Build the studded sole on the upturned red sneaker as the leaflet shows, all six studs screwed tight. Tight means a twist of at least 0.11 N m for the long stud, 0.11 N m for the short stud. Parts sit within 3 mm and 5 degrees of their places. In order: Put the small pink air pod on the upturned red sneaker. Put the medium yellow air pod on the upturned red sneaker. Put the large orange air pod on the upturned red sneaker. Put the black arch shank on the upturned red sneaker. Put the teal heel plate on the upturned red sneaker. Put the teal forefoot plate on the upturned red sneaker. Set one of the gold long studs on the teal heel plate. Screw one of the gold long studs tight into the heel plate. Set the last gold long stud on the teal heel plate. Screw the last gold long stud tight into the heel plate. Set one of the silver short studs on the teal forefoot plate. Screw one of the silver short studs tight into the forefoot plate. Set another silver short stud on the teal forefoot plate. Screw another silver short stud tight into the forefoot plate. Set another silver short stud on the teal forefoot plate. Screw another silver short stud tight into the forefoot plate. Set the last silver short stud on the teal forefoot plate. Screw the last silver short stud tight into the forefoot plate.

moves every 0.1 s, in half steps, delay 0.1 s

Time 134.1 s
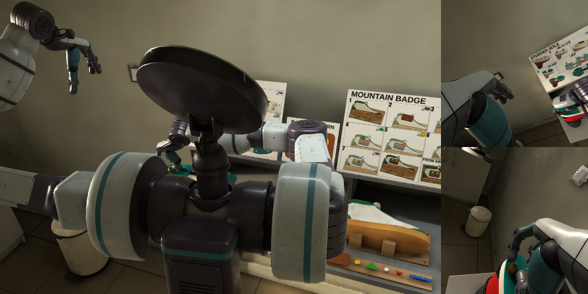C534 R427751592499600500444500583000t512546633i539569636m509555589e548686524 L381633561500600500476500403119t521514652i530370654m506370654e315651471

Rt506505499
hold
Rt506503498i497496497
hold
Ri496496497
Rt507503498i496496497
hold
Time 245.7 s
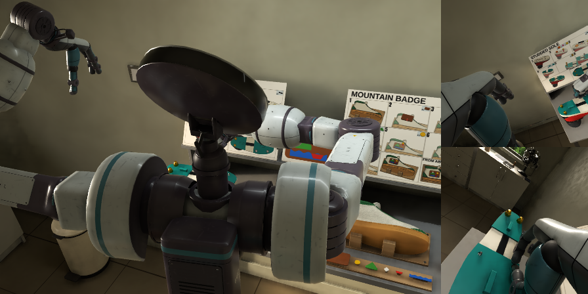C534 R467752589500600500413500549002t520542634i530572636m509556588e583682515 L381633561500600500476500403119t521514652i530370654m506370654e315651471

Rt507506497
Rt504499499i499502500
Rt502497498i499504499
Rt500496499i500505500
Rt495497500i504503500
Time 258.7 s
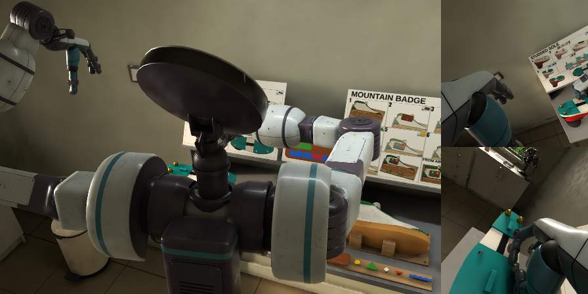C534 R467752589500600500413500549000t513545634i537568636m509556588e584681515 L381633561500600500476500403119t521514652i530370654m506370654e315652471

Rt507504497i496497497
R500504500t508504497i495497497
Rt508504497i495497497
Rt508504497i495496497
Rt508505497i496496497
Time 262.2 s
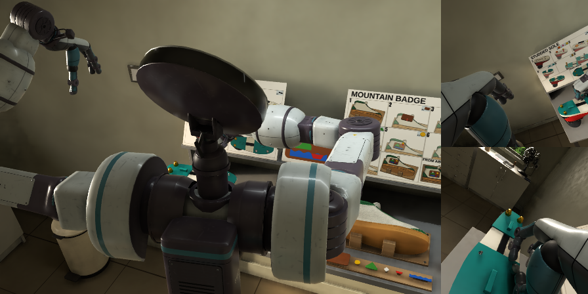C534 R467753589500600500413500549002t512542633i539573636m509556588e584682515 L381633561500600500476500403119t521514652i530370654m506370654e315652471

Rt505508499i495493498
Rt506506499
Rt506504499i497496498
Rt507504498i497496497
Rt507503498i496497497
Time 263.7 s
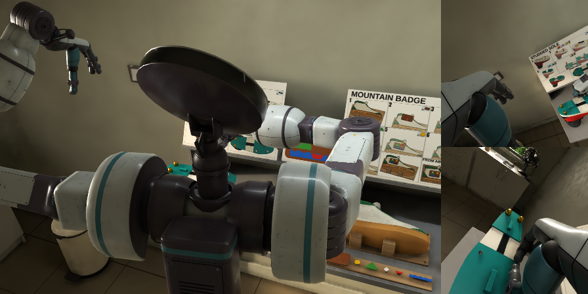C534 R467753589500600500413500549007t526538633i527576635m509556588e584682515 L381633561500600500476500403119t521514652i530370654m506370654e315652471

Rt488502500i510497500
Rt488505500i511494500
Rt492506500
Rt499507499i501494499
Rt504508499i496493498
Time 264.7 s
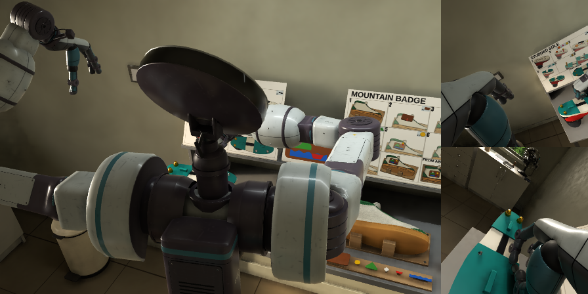C534 R467752589500600500413500549000t514544634i535569636m509556588e584682515 L381633561500600500476500403119t521514652i530370654m506370654e315651471

Rt508504497i495497497
Rt509504497i495497497
Rt508505497i495496497
Rt507505497
Rt506506497
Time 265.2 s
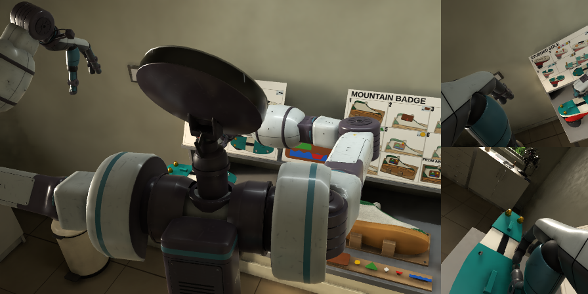C534 R467753589500600500413500549003t522541634i528573636m509556588e584682515 L381633561500600500476500403119t521514652i530370654m506370654e315652471

R500502500t503499499i500501500
Rt502497499i500504500
Rt500496499
Rt495497500i503503500
Rt490500500i509499500
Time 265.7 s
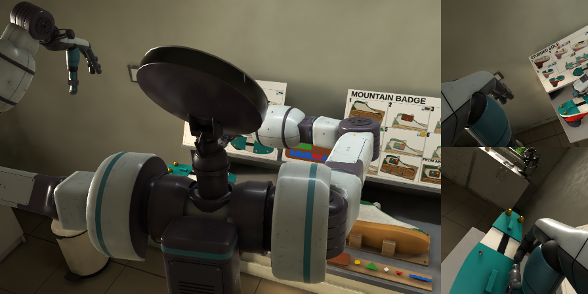C534 R467753589500600500413500549008t525538633i527577636m509556588e584682515 L381633561500600500476500403119t521514652i530370654m506370654e315652471

Rt488504500i512496500
Rt490506500i509494500
Rt496507500i503494499
Rt502507499i497493498
Rt506508499i495492498
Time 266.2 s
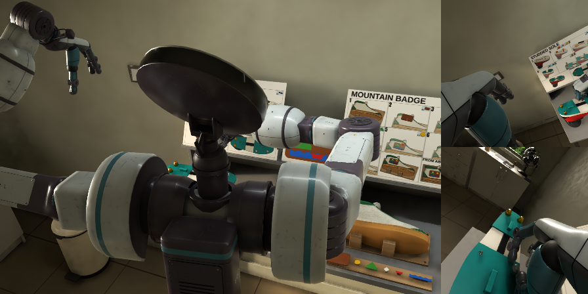C534 R467753589500600500413500549000t512544633i539571635m509556588e584682515 L381633561500600500476500403119t521514652i530370654m506370654e315652471

Rt506505499i496495498
Rt506504499
Rt507504498i497497498
Rt508504498i496497498
Rt508504497i495497497
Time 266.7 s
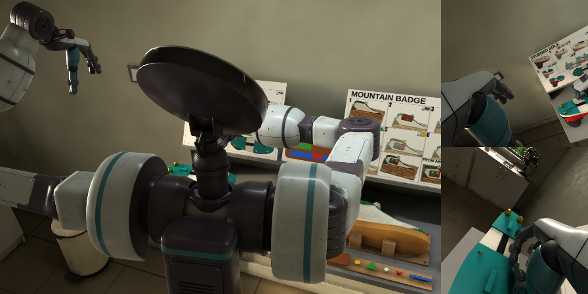C534 R467752589500600500413500549000t515544634i535570636m509556588e584682515 L381633561500600500476500403119t521514652i530370654m506370654e315652471

Rt509504497i495497497
Rt508504497i495496497
Rt508505497
hold
Rt504500499i499501500
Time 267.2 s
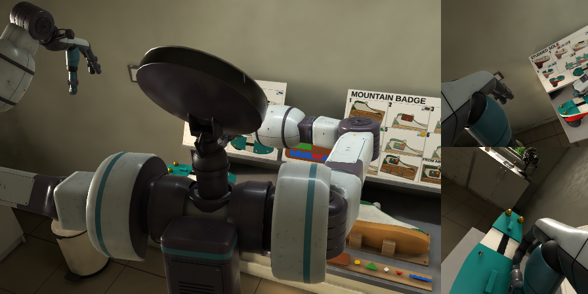C534 R467753589500600500413500549003t523541634i528573636m509556588e583682515 L381633561500600500476500403119t521514652i530370654m506370654e315652471

Rt502497499i498503500
Rt502496499i499505500
Rt498497500i502504500
Rt492499500i507501500
Rt488503500i511497500
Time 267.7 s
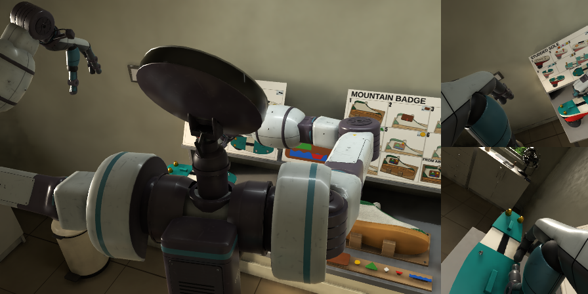C534 R467753589500600500413500549009t524537633i528578636m509556588e584682515 L381633561500600500476500403119t521514652i530370654m506370654e315652471

Rt488505500i511494500
Rt493506500i505494499
Rt500507499i499493498
Rt505508499i496492498
Rt506508498i496493498
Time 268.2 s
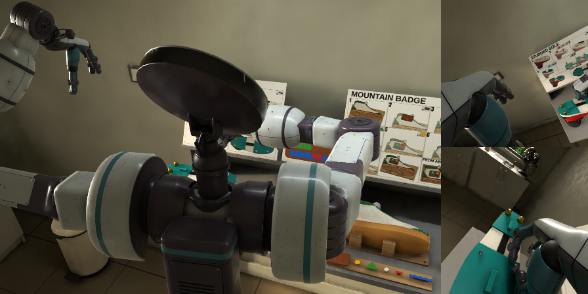C534 R467753589500600500413500549000t512545633i538569635m509556588e584682515 L381633561500600500476500403119t521514652i530370654m506370654e315652471

Rt506505499i497496499
Rt506504498i496497498
Rt507504498
Rt508504497i495497497
Rt509504497i495497497
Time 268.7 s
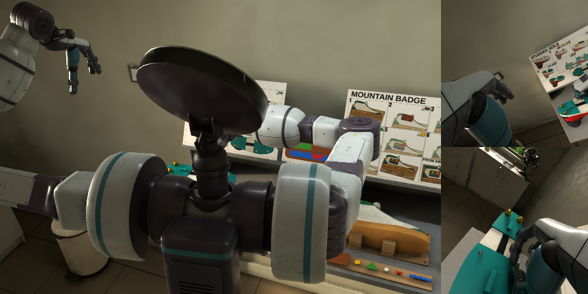C534 R467752589500600500413500549000t515544634i535570636m509556588e584682515 L381633561500600500476500403119t521514652i530370654m506370654e315652471

Rt509504497i495496497
Rt508505497i496496498
Rt507506497
hold
Rt503498499i499502500
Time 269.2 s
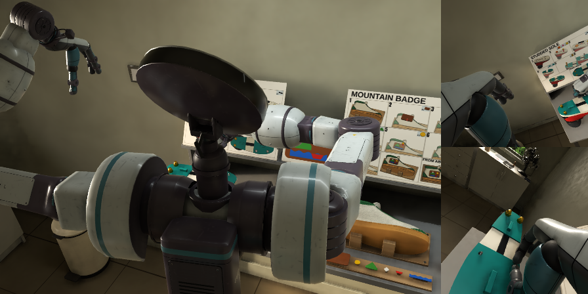C534 R467753589500600500413500549003t524541634i527573636m509556588e583682515 L381633561500600500476500403119t521514652i530370654m506370654e315652471

Rt502497498i499505499
Rt500497499i500505500
Rt494498500i505502500
Rt489501500i510498500
Rt487504500i511495500
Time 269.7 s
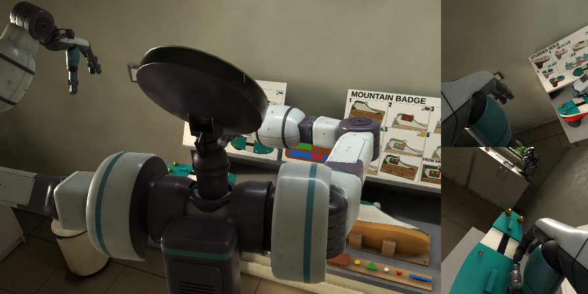C534 R467753589500600500413500549008t522538633i530577636m509556588e584682515 L381633561500600500476500403119t521514652i530370654m506370654e315652471

Rt491506500i508494500
Rt498507500i502494499
Rt504508499i497493498
Rt506508498i495492497
Rt506505499i496495499
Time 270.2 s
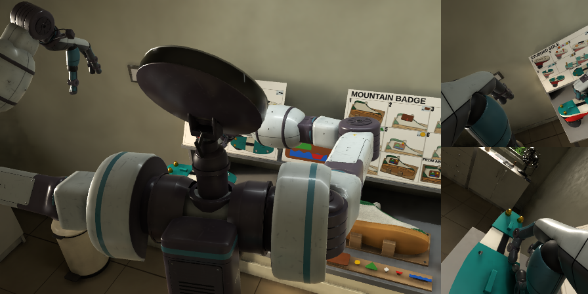C534 R467753589500600500413500549000t513546633i537568635m509556588e584682515 L381633561500600500476500403119t521514652i530370654m506370654e315652471

Ri496496498
Rt507504498i496497498
R500504500t508504497i496497497
Rt508504497i495497497
Rt508504497i495496497
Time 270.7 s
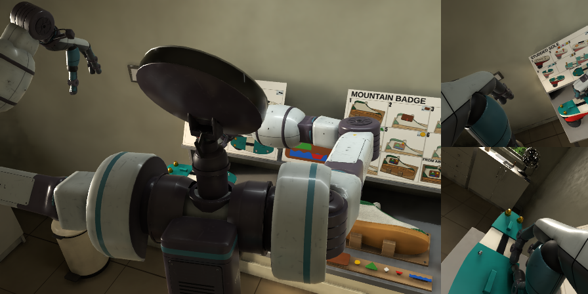C534 R467753589500600500413500549000t517543634i534571636m509556588e584682515 L381633561500600500476500403119t521514652i530370654m506370654e315652471

Rt508505497i496496497
Rt508506497i497495498
hold
Rt504499499i499501500
Rt502497498i499504499
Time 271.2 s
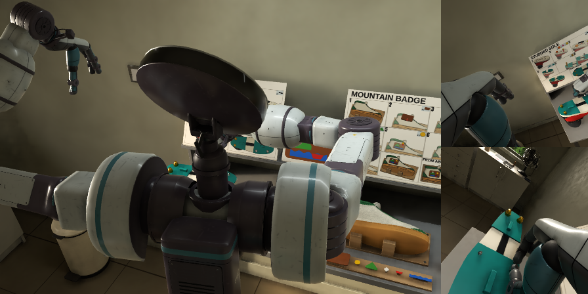C534 R467753589500600500413500549004t524541634i527573636m509556588e584682515 L381633561500600500476500403119t521514652i530370654m506370654e315652471

hold
Rt496497500i503503500
Rt491500500i508500500
Rt487503500i511496500
Rt489505500i510495500
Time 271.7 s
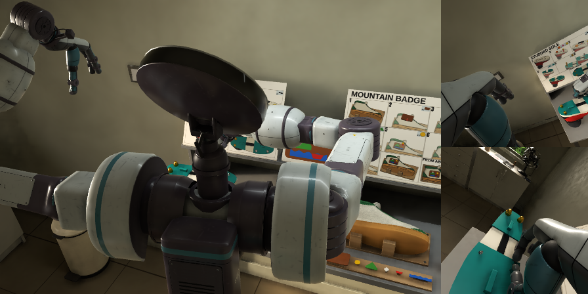C534 R467753589500600500413500549008t519538633i532577636m509556588e584682515 L381633561500600500476500403119t521514652i530370654m506370654e315652471

Rt495506500i505494500
Rt502507500i499493499
Rt505508499i495492498
Rt506506499i495494498
hold
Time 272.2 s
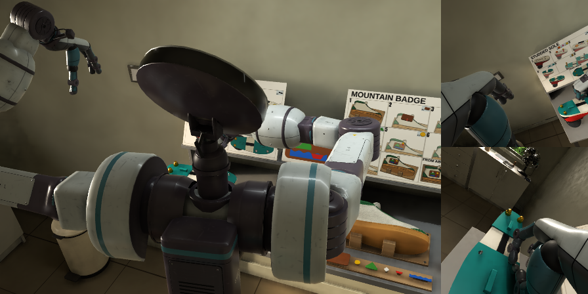C534 R467753589500600500413500549000t513545633i537568636m509556588e584682515 L381633561500600500476500403119t521514652i530370654m506370654e315652471

Rt506504498i496496497
Rt507504497i496497497
Rt508504497i495497497
Rt508504497i495496497
Rt509504497i496496497
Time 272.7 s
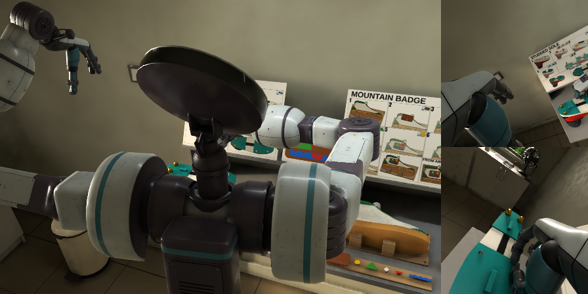C534 R467753589500600500413500549000t517543634i532572636m509556588e584682515 L381633561500600500476500403119t521514652i530370654m506370654e315652471

Rt508505497i496495497
Rt507506497i498495497
Rt504500499i499500499
Rt502498499i500502499
Rt501496499i499504499
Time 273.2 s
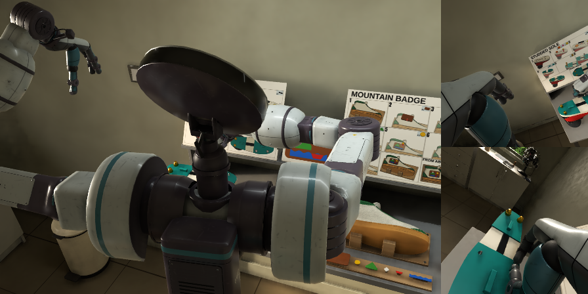C534 R467753589500600500413500549004t525541634i527574636m509556588e584682515 L381633561500600500476500403119t521514652i530370654m506370654e315652471

Rt498497500i501504500
Rt493499500i506501500
Rt489502500i511497500
Rt488505500i511495500
Rt492506500i506494500
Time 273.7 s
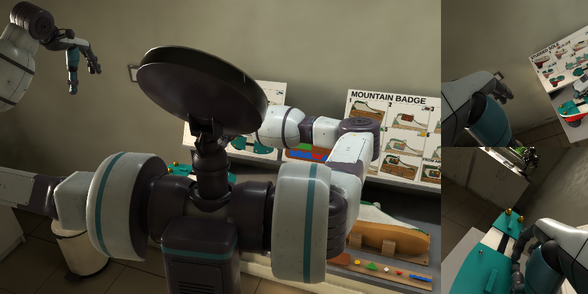C534 R467753589500600500413500549007t517539633i535576635m509556588e584682515 L381633561500600500476500403119t521514652i530370654m506370654e315652471

Rt499507499i501494499
Rt504508499i496493498
Rt506508499i495493498
Rt506505499
Rt506504498i497496498
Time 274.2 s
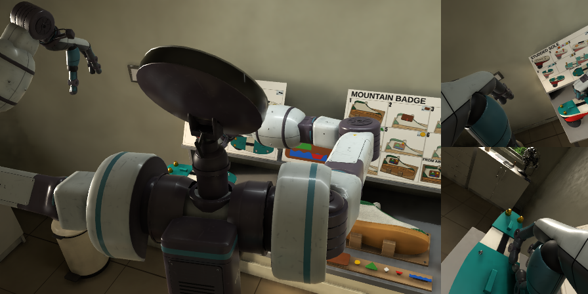C534 R467753589500600500413500549000t513546634i536569636m509556588e584682515 L381633561500600500476500403119t521514652i530370654m506370654e315652471

Rt507503498i496496498
Rt508503497i496496497
Rt508504497i495497497
Rt508505497i495496497
Rt508505497i496496497
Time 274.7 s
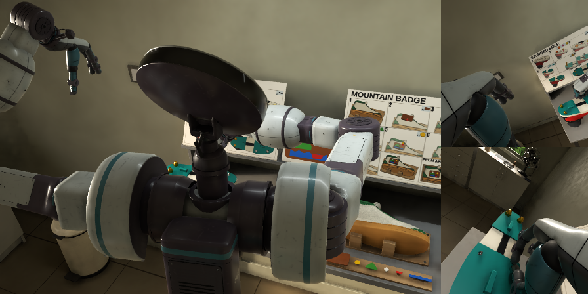C534 R467753589500600500413500549001t519542634i532572636m509556588e583682515 L381633561500600500476500403119t521514652i530370654m506370654e315652471

Ri497495497
Rt507506497
Rt503499499i499501500
Rt502497499i499504500
Rt500496499i500504500
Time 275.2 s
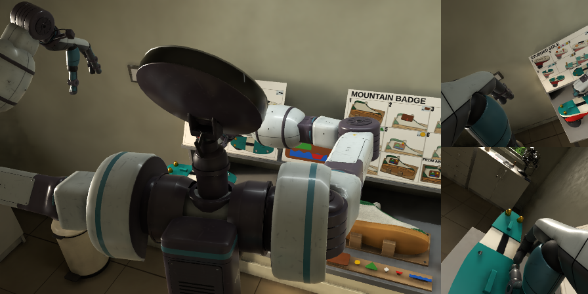C534 R467753589500600500413500549004t525540633i527574636m509556588e584682515 L381633561500600500476500403119t521514652i530370654m506370654e315652471

Rt496497500i504503500
Rt490501500i509499500
Rt487504500i511496500
Rt490506500i509494500
Rt496506500i503494499
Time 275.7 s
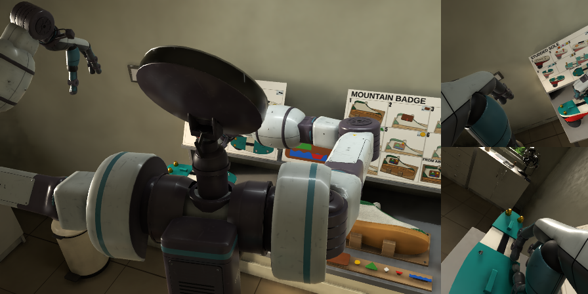C534 R467753589500600500413500549005t514540633i537575636m509556588e584682515 L381633561500600500476500403119t521514652i530370654m506370654e315652471

Rt503507499i498493498
Rt506508498i495492497
Rt506505499
Ri497496499
Rt506504498i496496498
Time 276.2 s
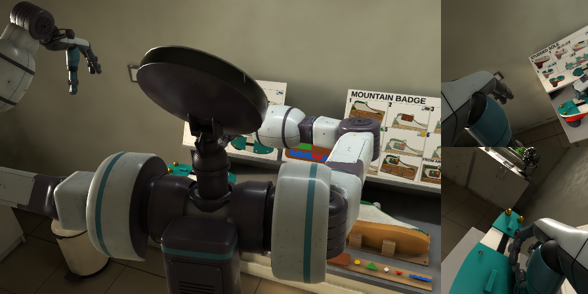C534 R467753589500600500413500549000t513545633i537569636m509556588e584682515 L381633561500600500476500403119t521514652i530370654m506370654e315652471

Rt508503498i496497498
Rt509503497i495497497
Rt509504497i495497497
Rt508505497i495496497
Rt507505497
